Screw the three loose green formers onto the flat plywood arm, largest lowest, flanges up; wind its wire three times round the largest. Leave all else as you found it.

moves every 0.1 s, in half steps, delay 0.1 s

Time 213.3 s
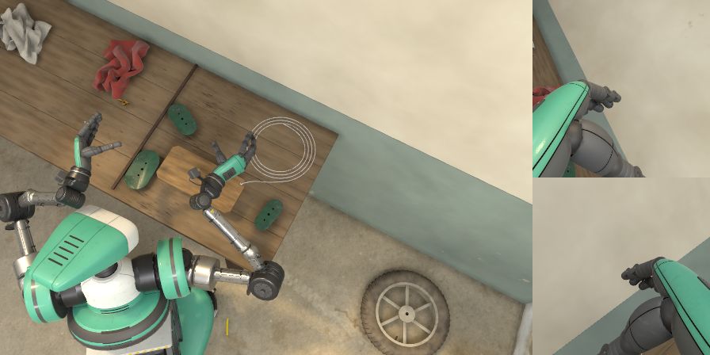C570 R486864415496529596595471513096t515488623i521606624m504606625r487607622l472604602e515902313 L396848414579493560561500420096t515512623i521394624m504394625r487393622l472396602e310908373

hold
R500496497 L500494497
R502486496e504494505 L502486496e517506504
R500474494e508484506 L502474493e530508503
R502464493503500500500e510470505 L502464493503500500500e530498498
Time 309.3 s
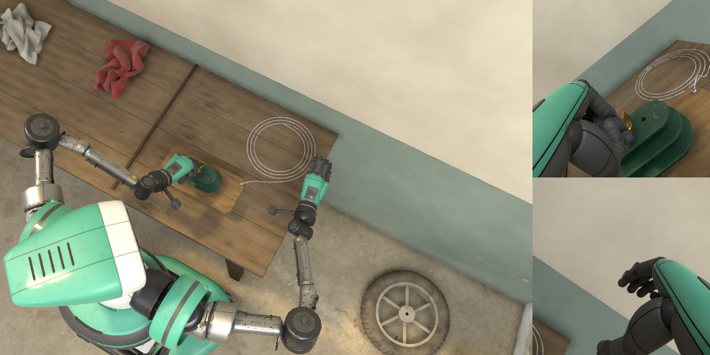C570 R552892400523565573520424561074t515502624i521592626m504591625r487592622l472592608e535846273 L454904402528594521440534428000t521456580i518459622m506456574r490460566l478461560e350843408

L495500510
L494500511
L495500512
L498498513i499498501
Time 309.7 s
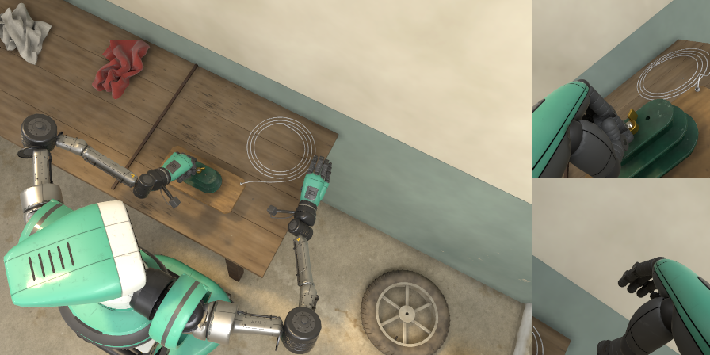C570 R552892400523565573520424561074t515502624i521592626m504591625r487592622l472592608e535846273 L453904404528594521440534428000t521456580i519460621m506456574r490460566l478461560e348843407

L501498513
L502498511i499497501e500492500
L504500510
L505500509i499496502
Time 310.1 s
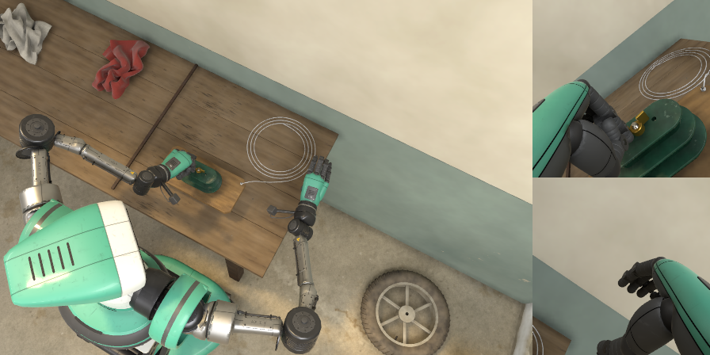C570 R552892400523565573520424561074t515502624i521592626m504591625r487592622l472592608e535846273 L453904407528594521440534428000t521456580i519461621m506456574r490460566l478461560e348842407

L506500510i498495502
L508500509i498495502
L509500511i499496501
L509500508i499497501
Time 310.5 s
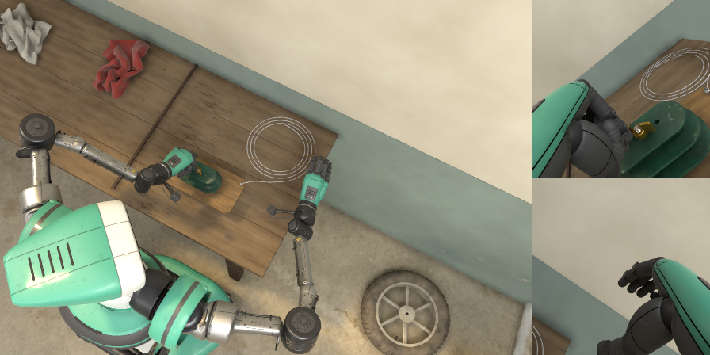C570 R552892400523565573520424561074t515502624i521592626m504591625r487592622l472592608e535846273 L454904408528594521440534428000t521457581i518458622m506456574r490460566l478461560e348842408

L511500506i499496501
L513500502i498495501
L513500502
L513500499i498495501
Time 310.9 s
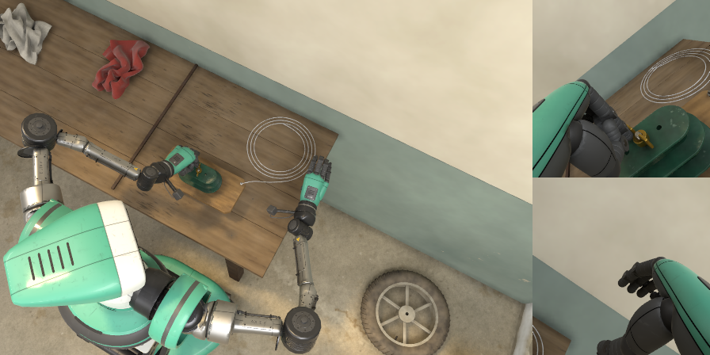C570 R552892400523565573520424562074t515502624i521592626m504591625r487592622l472592608e535846273 L456904410528594521440534428000t521457581i518456623m506456574r490460566l478461560e350842408

L513500499i498494501
L513500497i498494502
L512498495i498493502
L510498494i498493502
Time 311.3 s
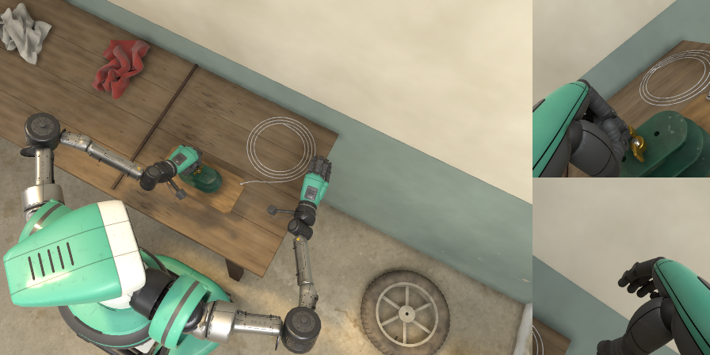C570 R552892400523565573520424562074t515502624i521592626m504591625r487592622l472592608e535846273 L459904410528594521440534428000t521456580i517453624m506456574r490460566l478461560e352842408

L510500494i498494501
L509500492i498494501
L509498492
L508498491e513494502
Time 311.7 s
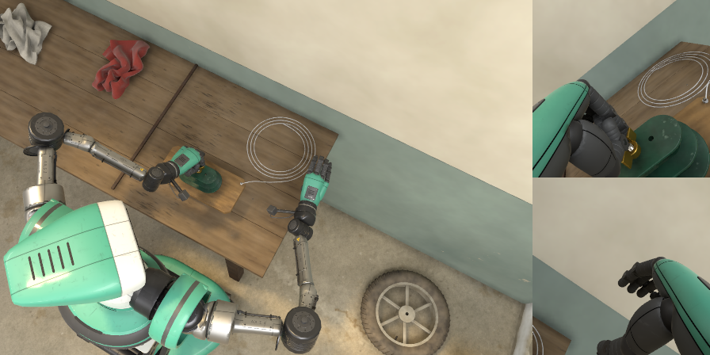C570 R552892400523565573520424562074t515502624i521592626m504591625r487592622l472592608e535846273 L460904409528594521440534428000t521456580i517450625m506456574r490460566l478461560e355842409

L506500489
L505500488
L502500487i498497501
L501500489
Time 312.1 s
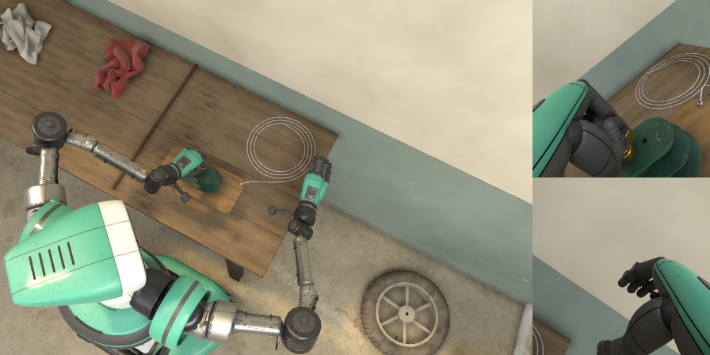C570 R552892400523565573520424562074t515502624i521592626m504591625r487592622l472592608e535847272 L462904407528594521440534428000t521456580i517449625m506456574r490460566l478461560e357842409

L501500489i499500500
L498498489i499500500
L498498489i499502499
L496500490
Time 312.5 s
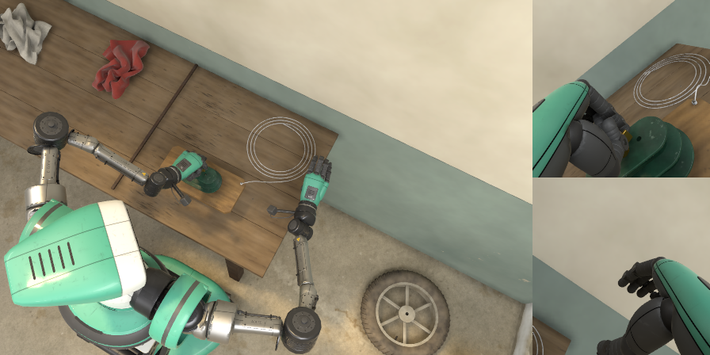C570 R552892400523565573520424562074t515502624i521592626m504591625r487592622l472592608e535847272 L461904404528594521440534428000t521456580i516445627m506456574r490460566l478461560e357842409

L495500488i500504499
L491498489i500506498
L491498492i501508498
L491500492
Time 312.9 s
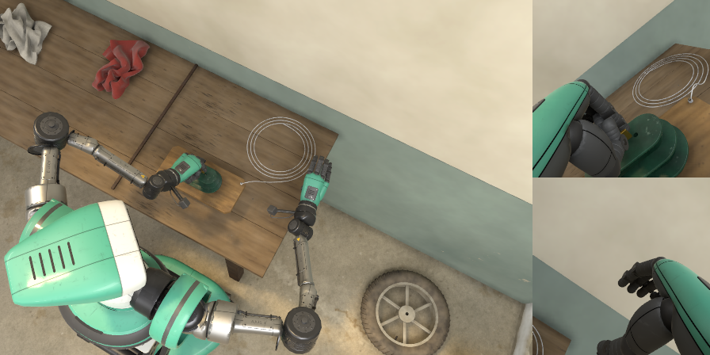C570 R552892400523565573520424562074t515502624i521592626m504591625r487592622l472592608e535847272 L460904403528594521440534428000t521456580i516445626m506456574r490460566l478461560e357842409

L488500492i501508498
L486500493i501509497
L485500495i501511497
L483500496i501512496
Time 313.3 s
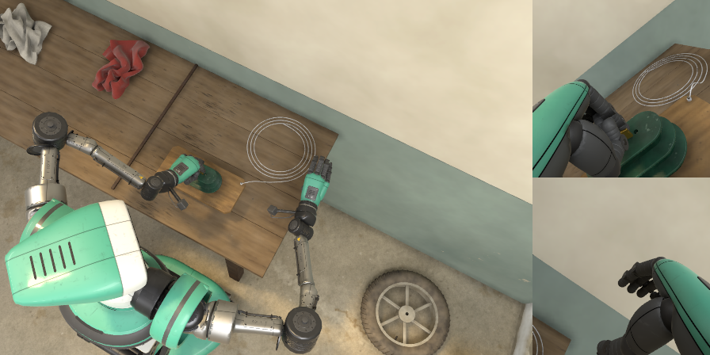C570 R553892400523565573520424562074t515502624i521592626m504591625r487592622l472592608e535847272 L459904402528594521440534428000t521456580i516443627m506456574r490460566l478461560e355843409

L480500499i502514496
L479500500i502516495
L499500496i503518494
Li503520494
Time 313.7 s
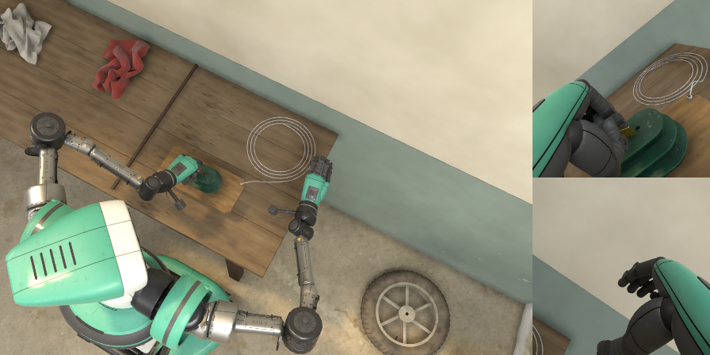C570 R553892400523565573520424562074t515502624i521592626m504591625r487592622l472592608e535847272 L458904402529594521440534428000t521456580i515441627m506456574r490460566l478461560e355843409

Li503519494
Li503519493
Li503519493
Li503516493
